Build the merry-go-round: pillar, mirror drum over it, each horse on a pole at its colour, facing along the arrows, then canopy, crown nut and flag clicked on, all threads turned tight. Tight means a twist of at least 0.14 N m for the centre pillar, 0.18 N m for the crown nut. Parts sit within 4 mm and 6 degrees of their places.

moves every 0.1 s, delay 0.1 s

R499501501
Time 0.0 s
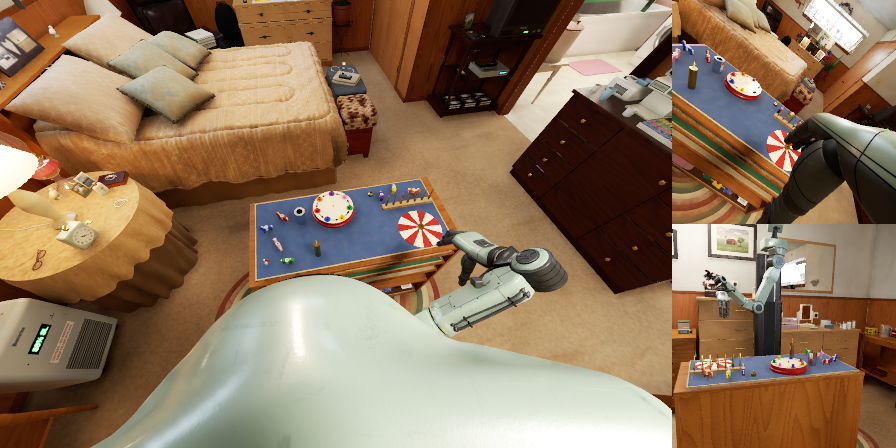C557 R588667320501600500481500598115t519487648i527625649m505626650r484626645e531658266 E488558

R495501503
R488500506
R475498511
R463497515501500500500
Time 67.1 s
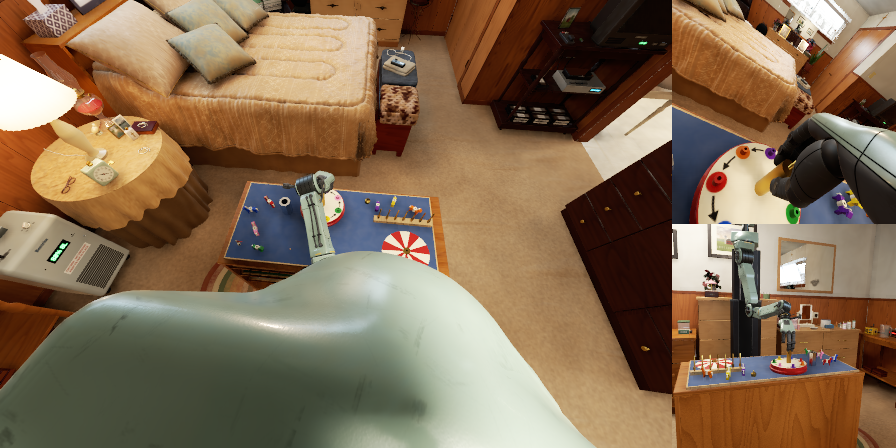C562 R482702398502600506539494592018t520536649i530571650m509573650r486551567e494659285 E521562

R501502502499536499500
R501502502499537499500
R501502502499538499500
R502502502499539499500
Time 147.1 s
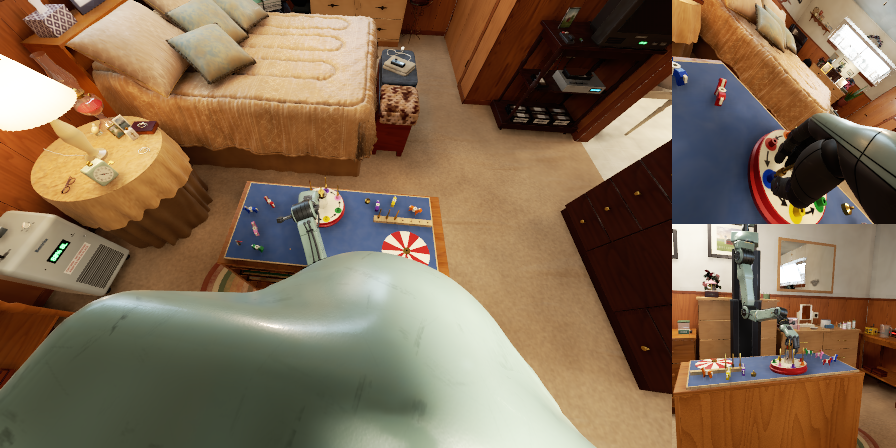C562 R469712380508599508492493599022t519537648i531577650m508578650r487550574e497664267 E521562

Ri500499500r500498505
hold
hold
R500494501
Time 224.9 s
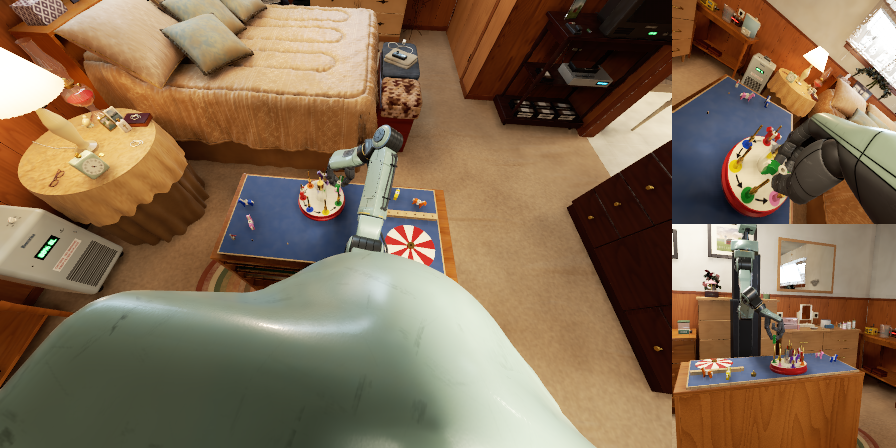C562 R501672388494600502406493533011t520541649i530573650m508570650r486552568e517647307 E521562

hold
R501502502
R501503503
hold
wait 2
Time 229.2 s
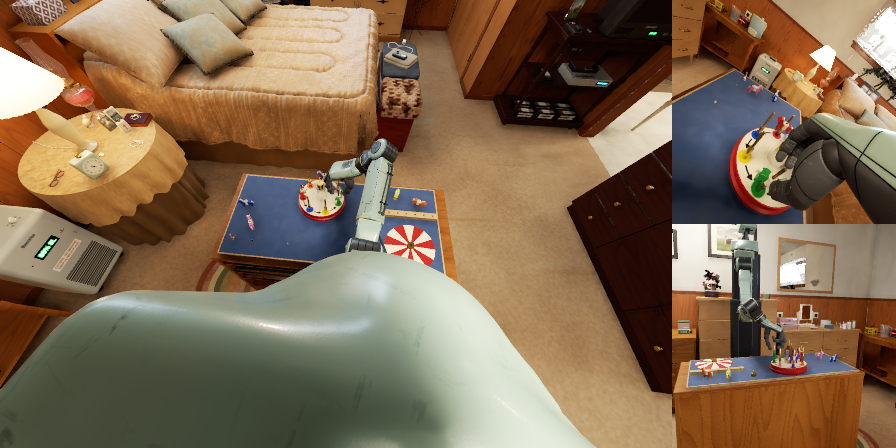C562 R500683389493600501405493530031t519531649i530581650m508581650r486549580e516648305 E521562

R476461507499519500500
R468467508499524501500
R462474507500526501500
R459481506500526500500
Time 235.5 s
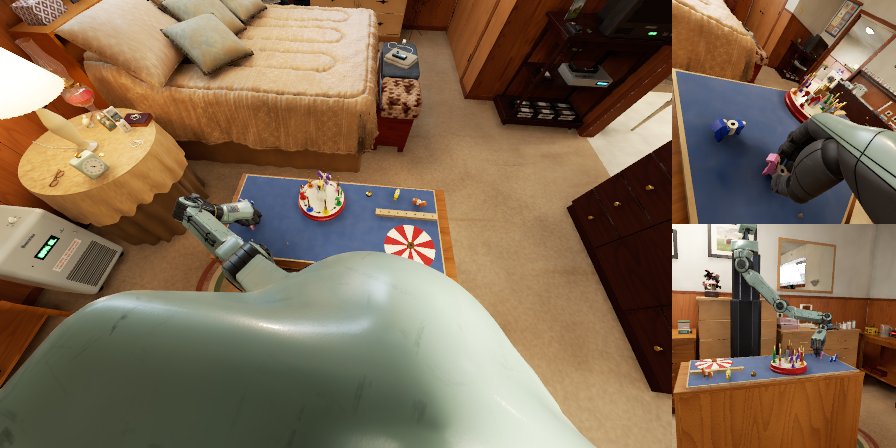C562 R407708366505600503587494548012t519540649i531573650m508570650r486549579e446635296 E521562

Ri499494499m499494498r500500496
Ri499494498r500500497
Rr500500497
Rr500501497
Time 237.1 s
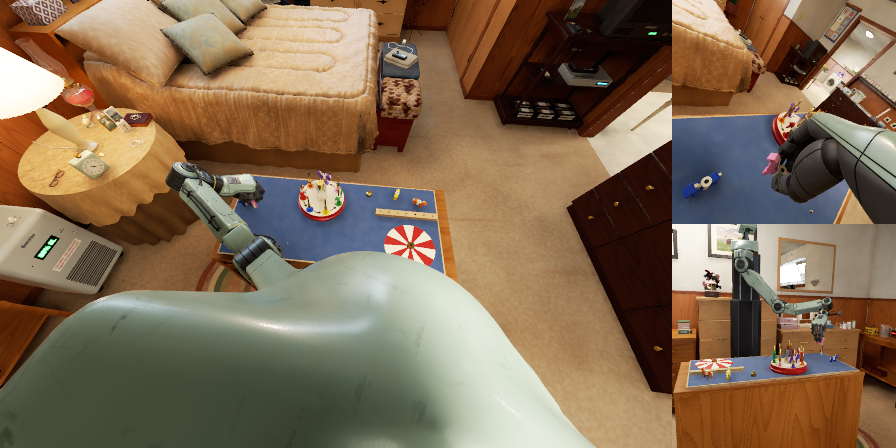C562 R417680379505600503587494550011t519541649i530573650m508569650r486551568e451636301 E521562

R537481532500499500500
R539484531501498500500
R542487529
R544489526500499499500
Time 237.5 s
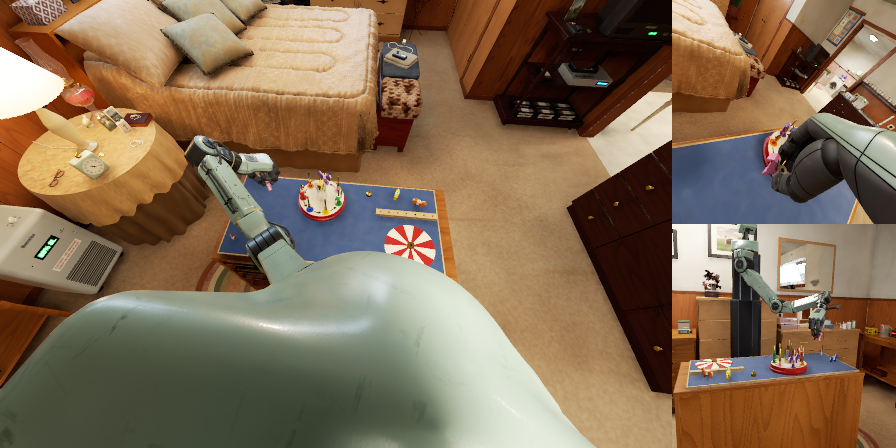C562 R433670392505600502585495552011t519541649i530573650m508569650r486551568e458635307 E521562

R545491524500498499500
R547493522
R549495519500498499500
R550496517
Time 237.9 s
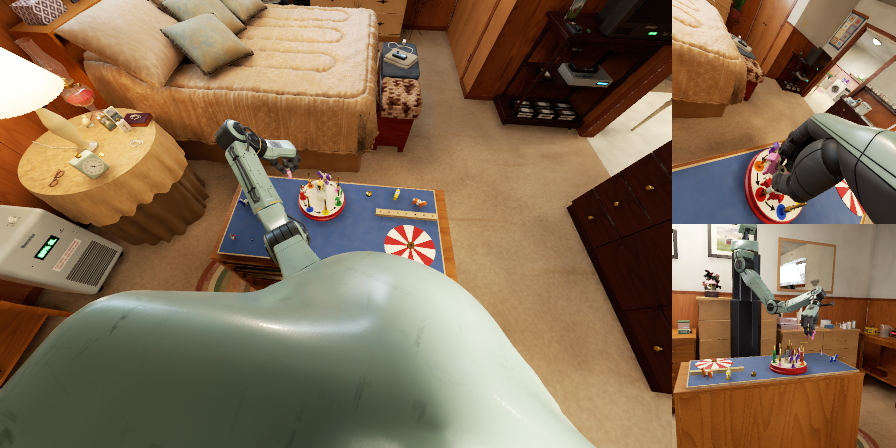C562 R454666402505600502584494554011t519541649i530573650m508569650r486551568e468637312 E521562

R550499513500499500500
R551501510500498500500
R552504506
R551507503501498499500
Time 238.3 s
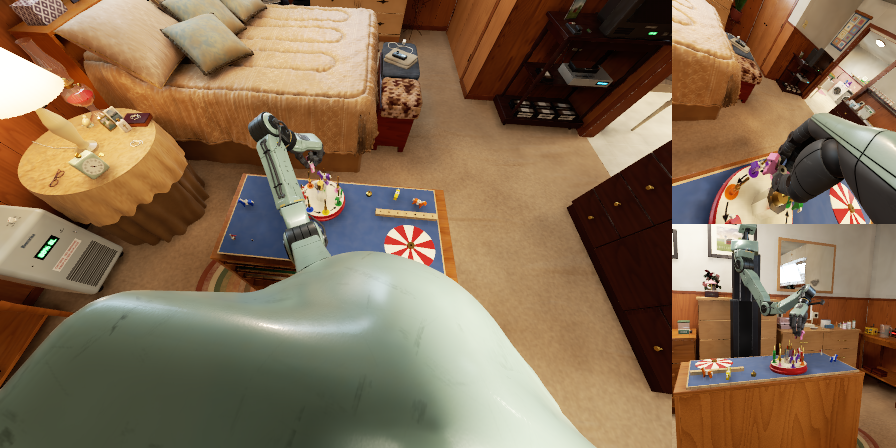C562 R476664407505600502582494556011t519541649i530573650m508569650r486551568e479640313 E521562

R546511500
R539515498500499499500
R526516499t500511497m500495498r500501499
R513516500
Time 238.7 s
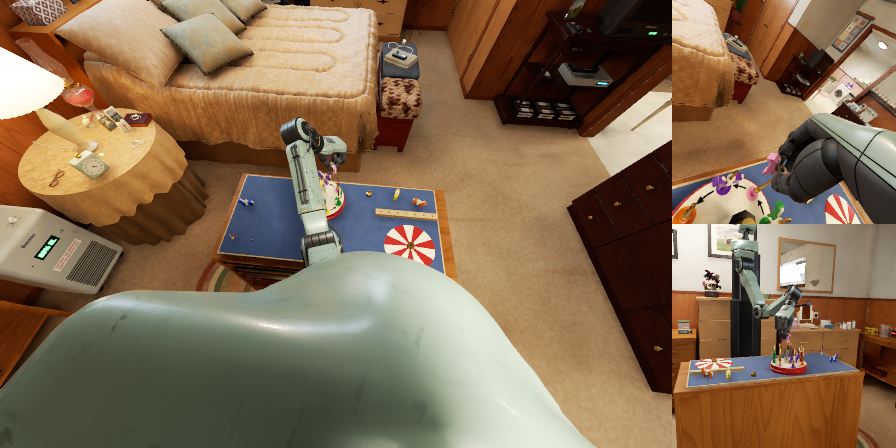C562 R496668407506600503581494558011t519541649i530573650m508569650r486551568e489646309 E521562

R505511501
R501505501500500500500
hold
hold
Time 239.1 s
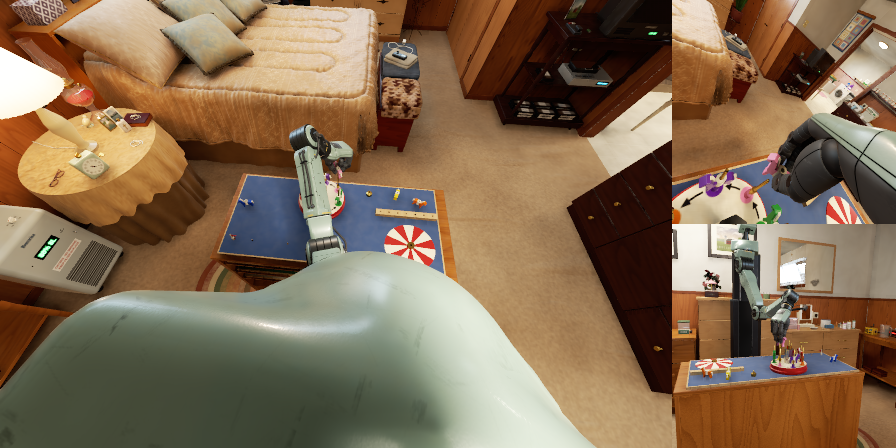C562 R500672406506600503581494558011t519541649i530573650m508570650r486552567e491647307 E521562

hold
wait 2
R501508502499500499500
R501515502498500499500
R501517502
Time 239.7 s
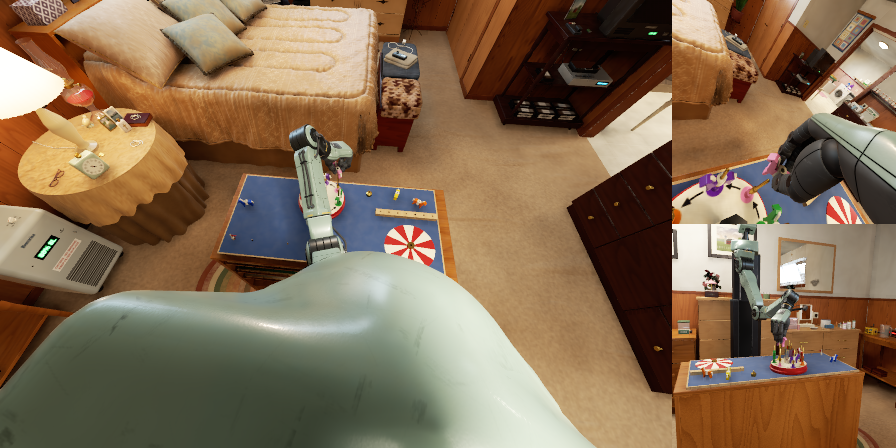C562 R500673406507600502581493558011t519541649i530573650m508570650r486552567e491647307 E521562

R501515502
R501511501
R500508501
R500507501
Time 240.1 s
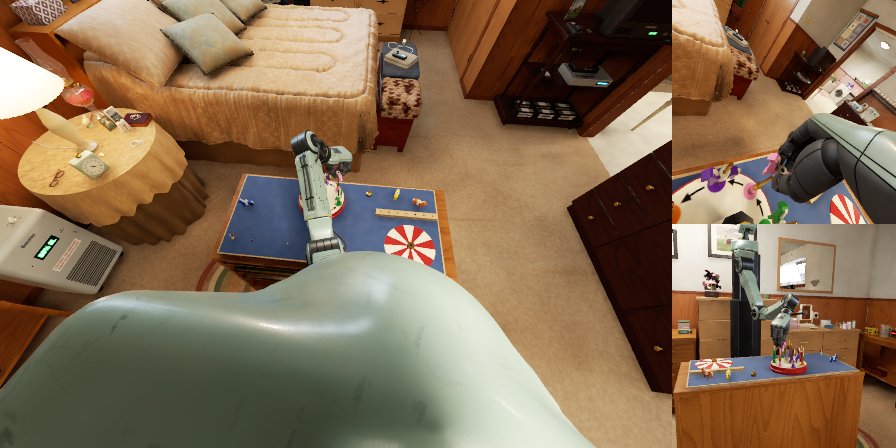C562 R500678406507600501581494558011t519541649i530573650m508570650r486552567e491648306 E521562

R500507502
R500505502
hold
hold
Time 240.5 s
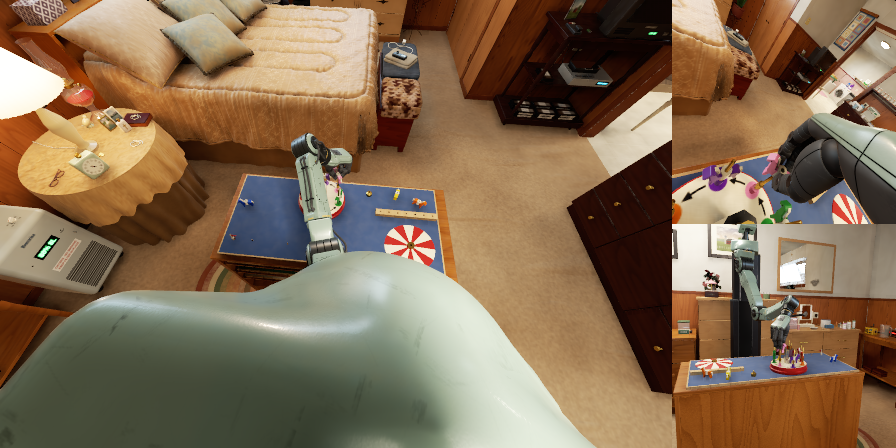C562 R500680406507600501581494558011t519541649i530573650m508570650r486552567e491648306 E521562

R500511501
R500520501
R500527502
R501528502
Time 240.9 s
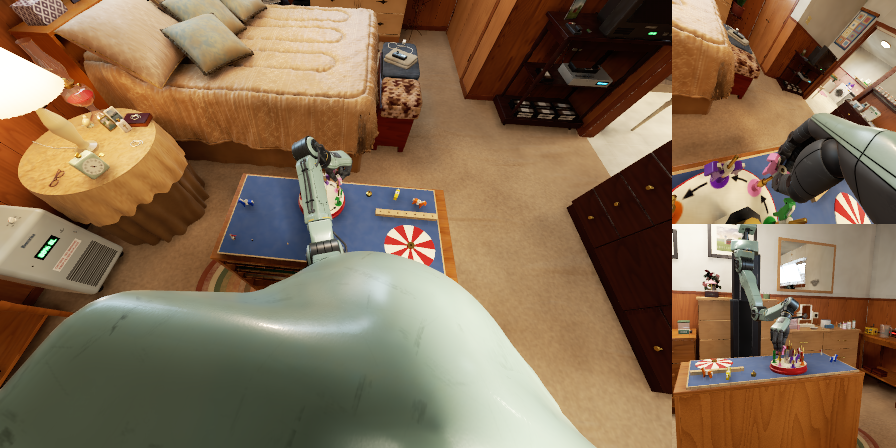C562 R500684406507600501581494558011t519541649i530573650m508570650r486552567e491649305 E521562

R501522502
R500513502t500508497i500496499m500496498
R500507502t500503499i500499499m500499499
Rt500499500i500501500m500501500
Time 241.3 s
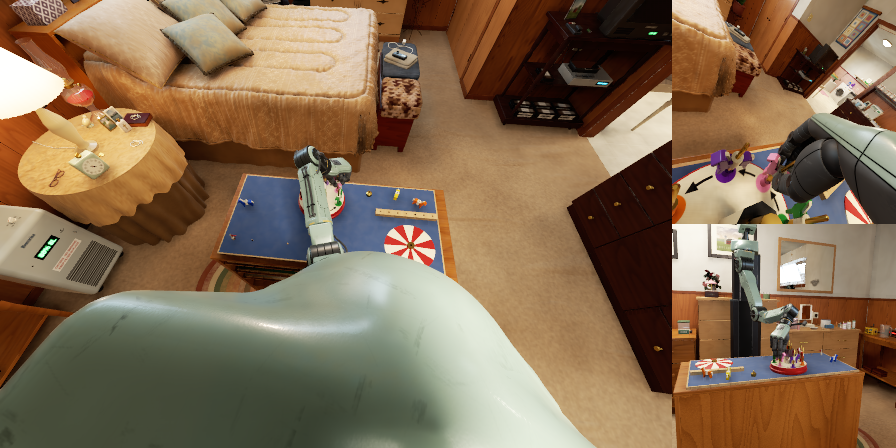C562 R500693406507600501581494558011t519541649i530573650m508570650r486552567e492650304 E521562

hold
Rt500499500i500501500m500501500
Rt500499500i500501500m500501500
Rt500497500i500503500m500503500
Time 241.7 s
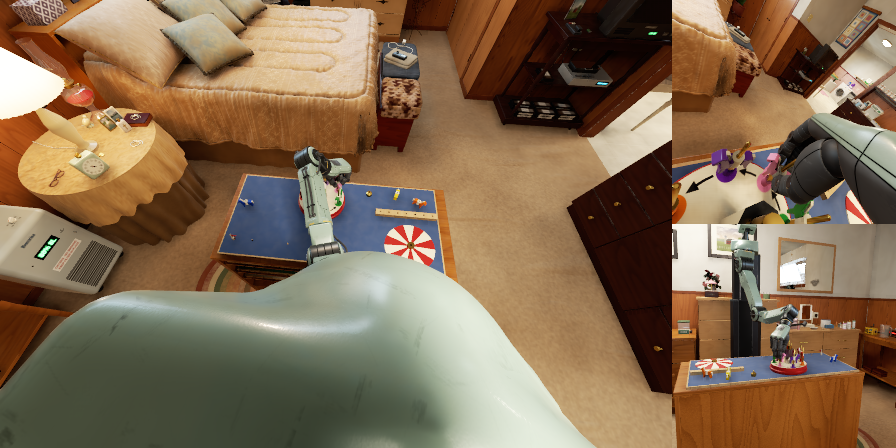C562 R500693406507600501581494558014t519539649i530574650m508571650r486552567e492650303 E521562

Rt500494500i500506500m500508500r500499504
Ri500506500r500497507
Ri500503500r500497508
Ri501500500r500498507
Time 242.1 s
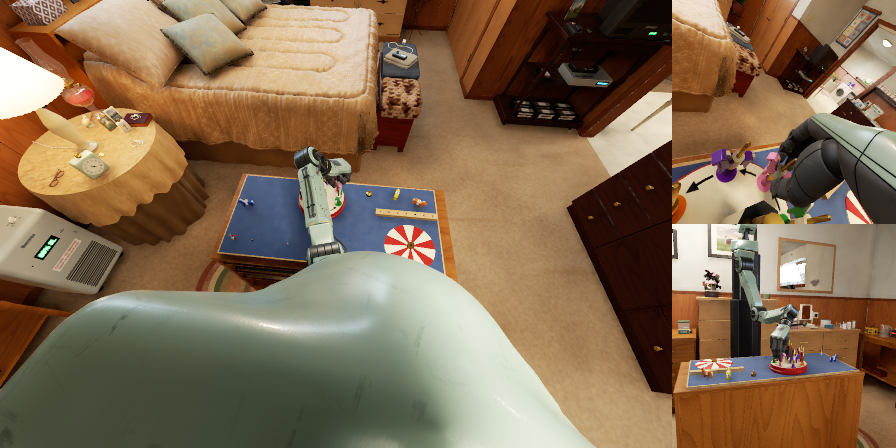C562 R500693406507600501581494558025t519534649i530579650m508578650r486550571e492650303 E521562

Ri500498500r500500505
hold
Rr500500502
hold
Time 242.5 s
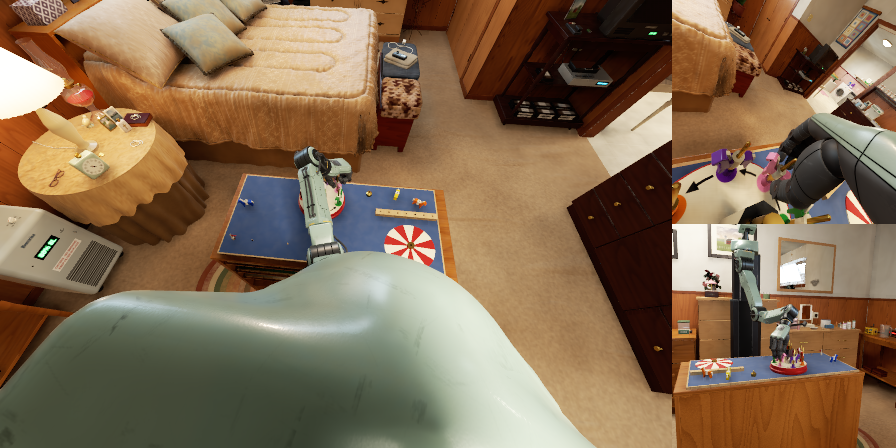C562 R500693406507600501581494558027t519533649i530579650m508579650r486548579e492650303 E521562

hold
R500495502
R500486502
R500477502
R501472501500501500500i500501500m500501499
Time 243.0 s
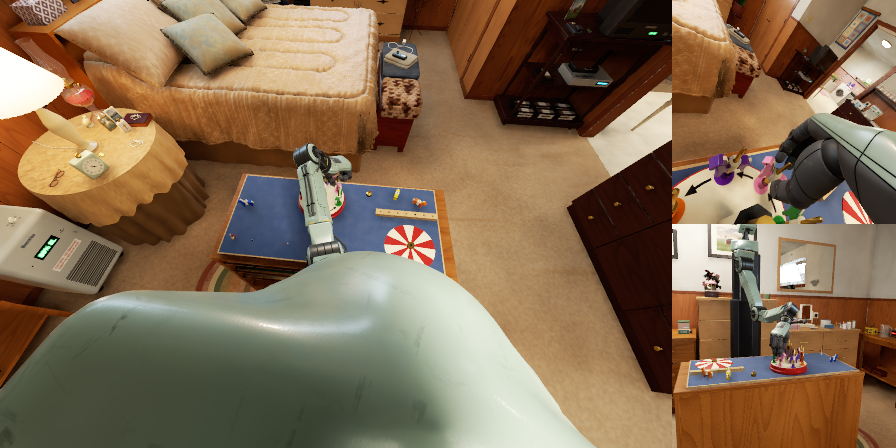C562 R500688406507600501581494558027t519533649i530578650m508579650r486548579e492649304 E521562

R505472501500503500500t501498499i500503500m500502499
R511476501500505500500t501498500
R522481501501509501500
R531485501501513501500
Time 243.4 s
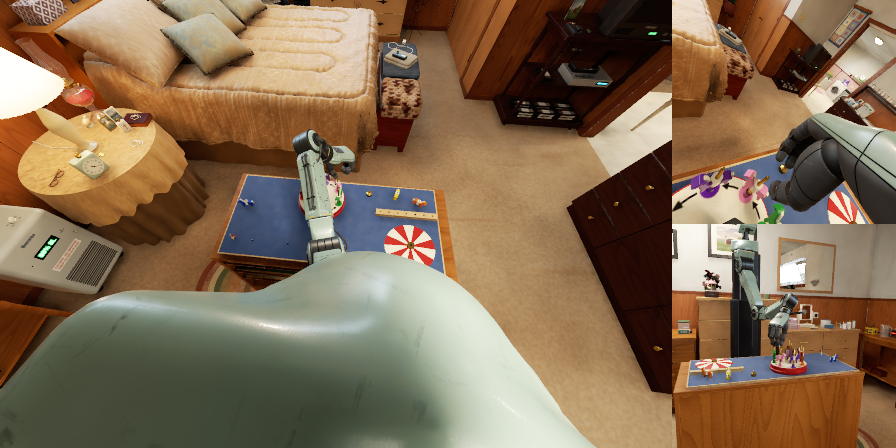C562 R504676406507600502584493553031t519531649i530581650m508581649r486548579e492648307 E521562

R538490501502516501500
R540495500502517501500
R541499499502517501500
R540500500503517500500
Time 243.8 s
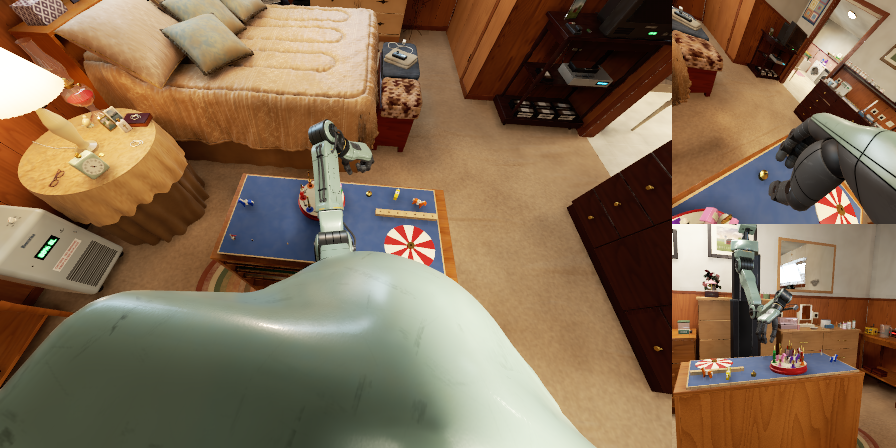C562 R520672405505600504595494531031t519531649i530581650m508581649r486548579e497645310 E521562

R540503500502517500500
R540505500502518500500
R540508500503518500500
R540510500503517499500
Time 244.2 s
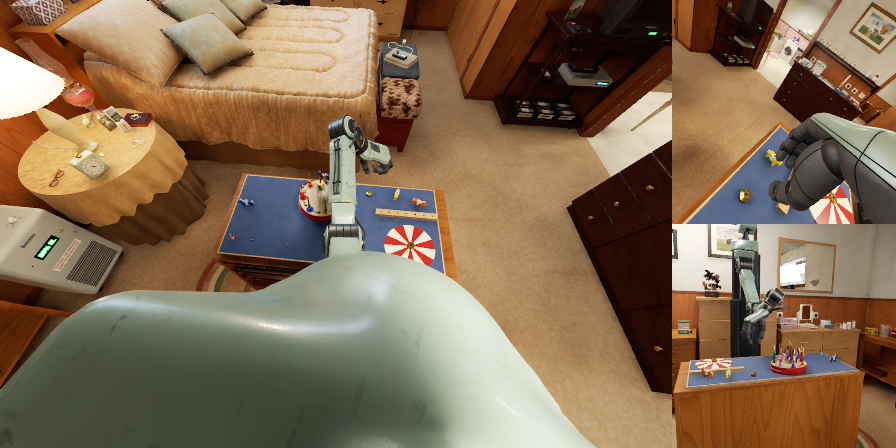C562 R538672404505600507600494504031t519531649i530581650m508581649r486548579e503642315 E521562

R541513500503517499500
R540516501503517499500
R540523501503517499500
R538528501503517499500
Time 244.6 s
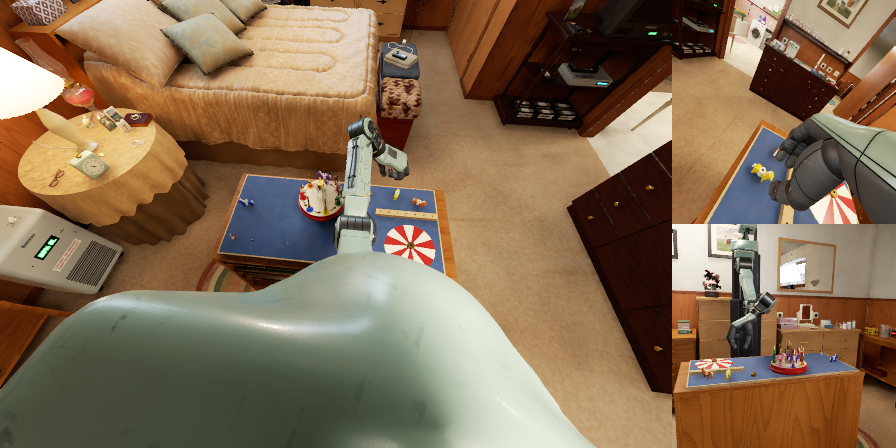C562 R556678403508599509597494478031t519531649i530581650m508581649r486548579e510638319 E521562

R530533501502513499500
R521534502501509499500
R511528503
R505520504500501500500
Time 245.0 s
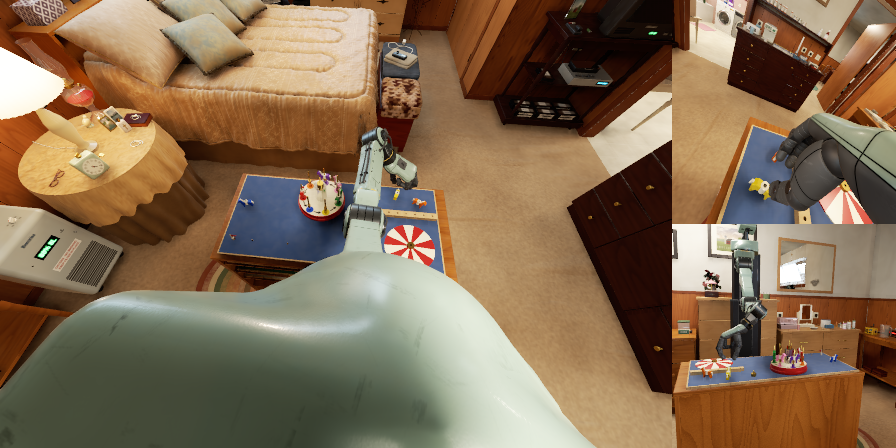C562 R567691402511599510592494461031t519531649i530581650m508581649r486548579e516633323 E521562

R501511504
hold
hold
R501503503
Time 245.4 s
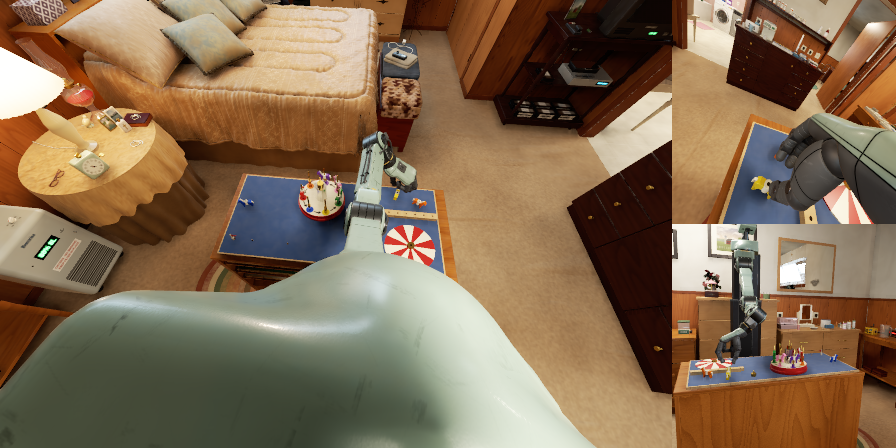C562 R568694403511599510592494460031t519531649i530581650m508581649r486548579e517632324 E521562

hold
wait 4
R501504505
hold
hold
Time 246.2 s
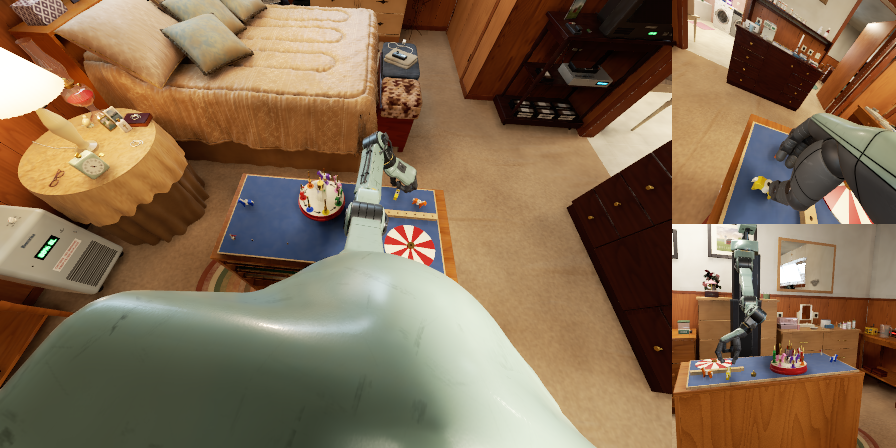C562 R568694403511599510592494461031t519531649i530581650m508581649r486548579e517631324 E521562

hold
R501508504
R502515505
R502522506500499500500
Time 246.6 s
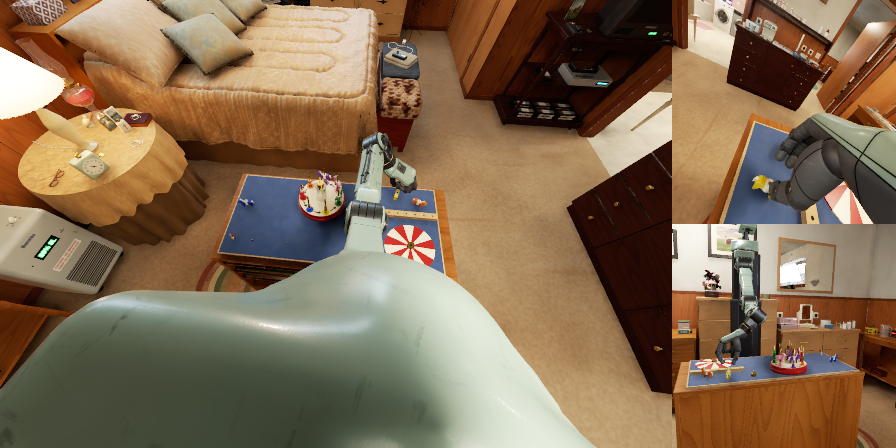C562 R568696403511599510592494461031t519531649i530581650m508581649r486548579e517631325 E521562

R502527507
R501525506501499500500
R501521506
R501517505
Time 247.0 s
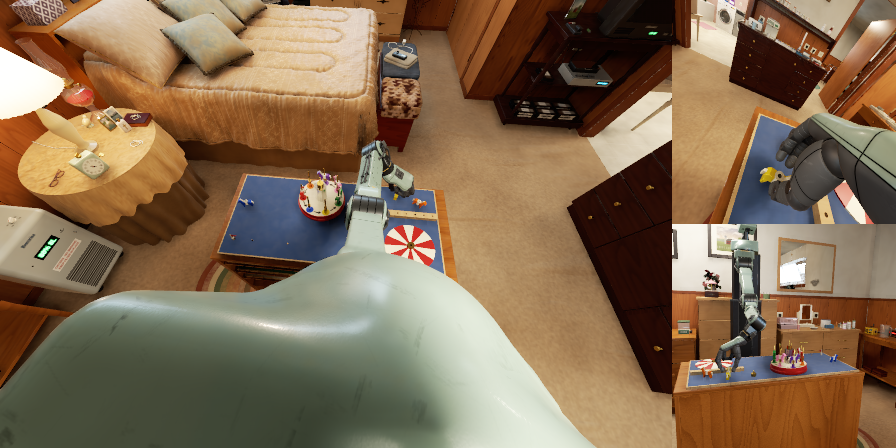C562 R568705403511599511592494462031t519531649i530581650m508581649r486548579e517628327 E521562

R502513506
hold
hold
R501505506
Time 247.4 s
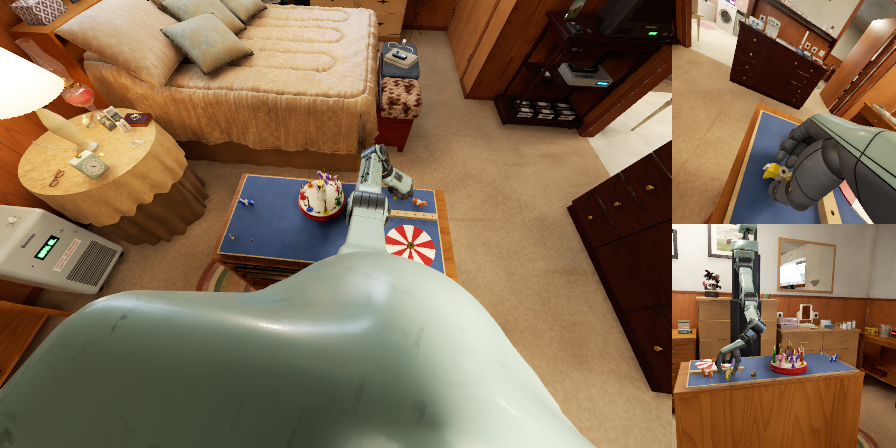C562 R568708403511599511592494462031t519531649i530581650m508581649r486548579e518626329 E521562

R501505506t500503499i500499500m500499500
Rt500507499i500496500m500496500
Rt500506500i500496500
Ri500496500m500496500
Rt500503500i500496500m500496500
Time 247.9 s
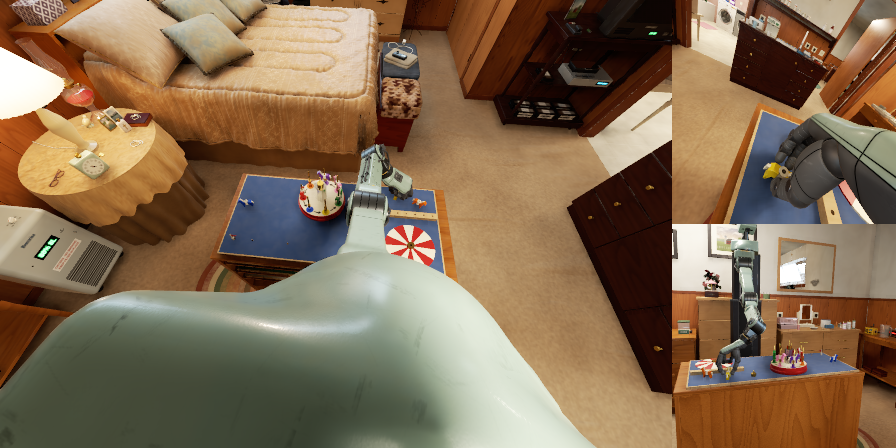C562 R568708403510599511592495462022t520537649i530578650m508578649r486548579e518626329 E521562

Rt500504500i500496500m500496500
Rt500504500i500495500m500496500
Rt500504500i500495500m500496500
Rt500499500i500495500m500495500
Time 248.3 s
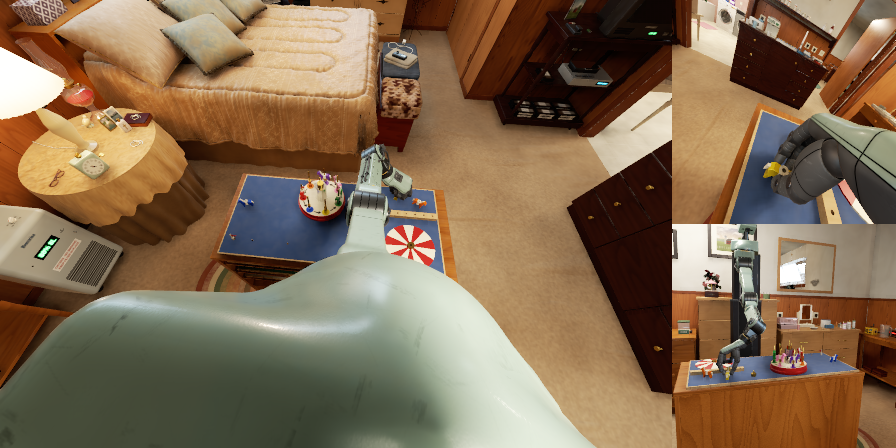C562 R568708403510599511592495462014t520540649i531573650m508573650r486548579e518626329 E521562

Rt500503499i500500499m500499500
Rt501508498i500499499m500499499r500500498
Rt501513496i499498499m500498498r500500496
Rt501510497i499496499
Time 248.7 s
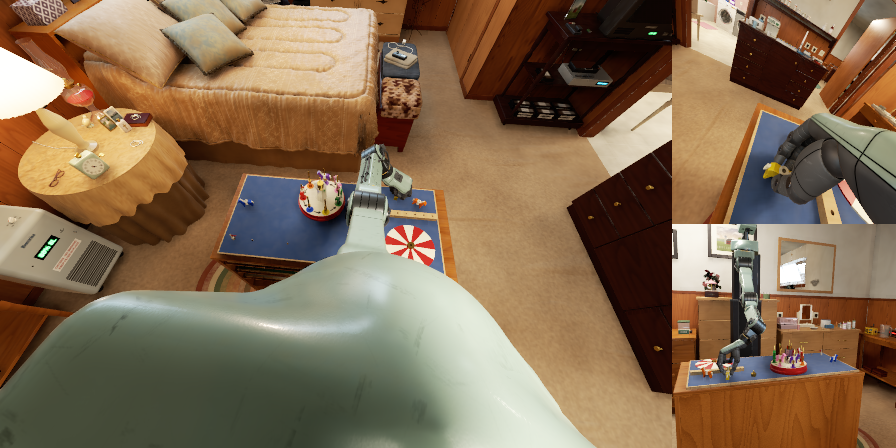C562 R568708403510599511592495462012t520541649i531572650m508573650r486548578e518626329 E521562

Ri499495499m500495498r500500496
Rr500500497
Rr500500497
Rr500501497
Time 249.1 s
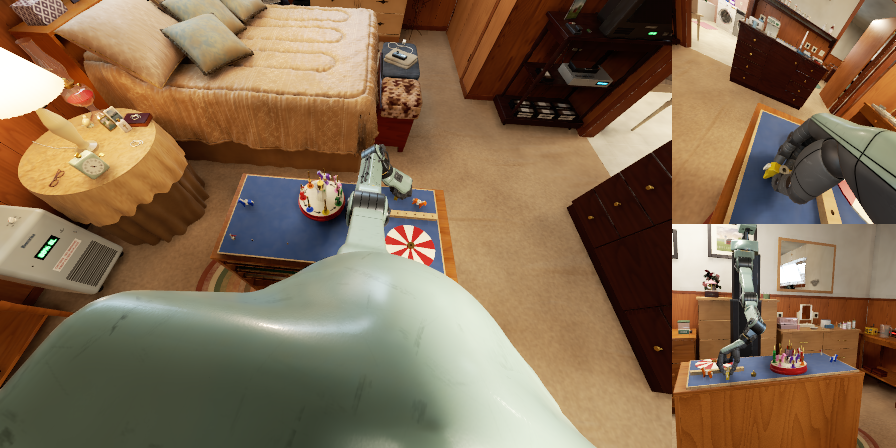C562 R568708403510599511592495462011t520542648i530572650m509573650r487548573e518626329 E521562

R501503506
R501496506m499495498r500501497
R500488506499499499500
R498479505499495499500r500501497
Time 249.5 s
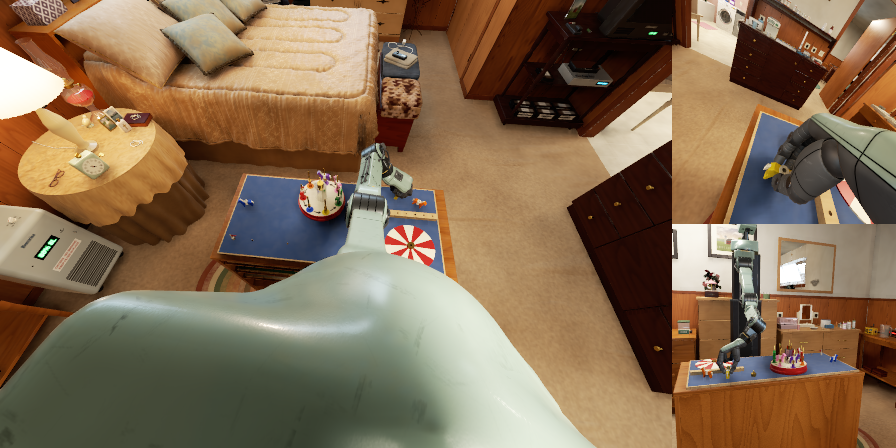C562 R568706404511599511592494462011t520542648i530572650m508573650r486550570e518627328 E521562

R495473504500491500500
R491472503500487500500
R488473504500483500500r500502499
R484475505500479500500
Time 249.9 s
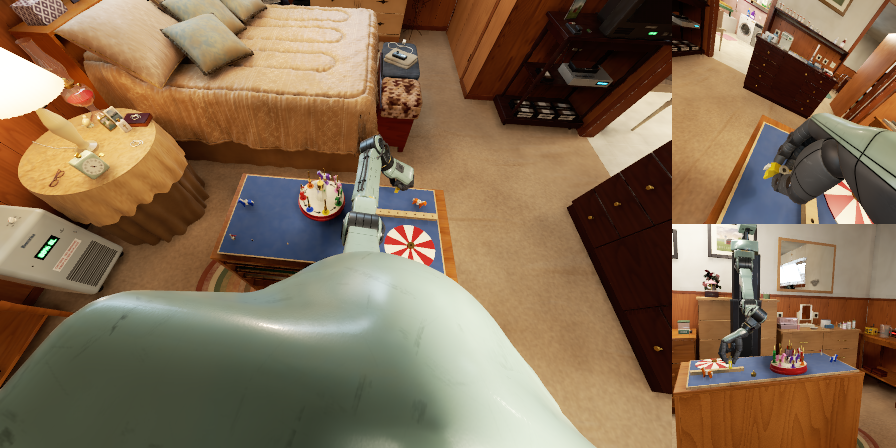C562 R564693404509599512597494477011t520542648i530572650m508573650r486550568e515637320 E521562

R480477505499476500500
R476478505499475500500
R471480504500475500500
R468483502500474500500
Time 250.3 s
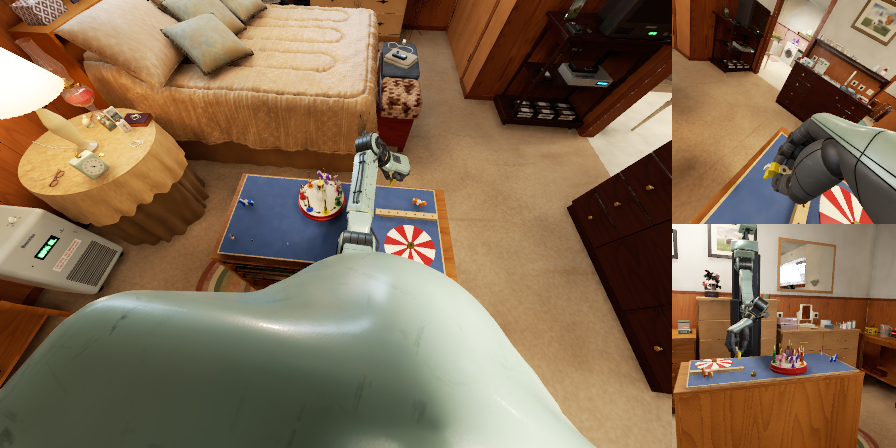C562 R554682405504599514599494513011t520542648i530572650m508573650r486552567e512645310 E521562

R465485499500474500500
R461486497500474500500
R459489494500474501500
R458491492500475501500
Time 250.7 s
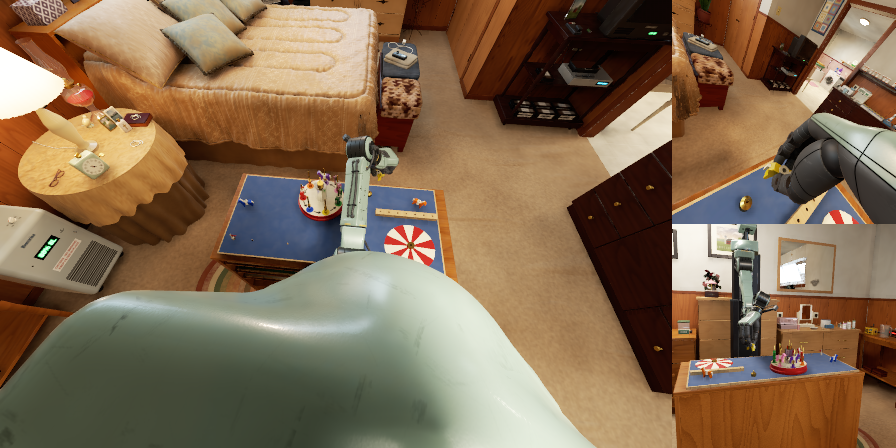C562 R538674404499599515586493551011t520542648i530572650m508573650r486552567e508652301 E521562

R458493490500475501500
R459494487500474501500
R459496485500474501500
R460498483499474501500
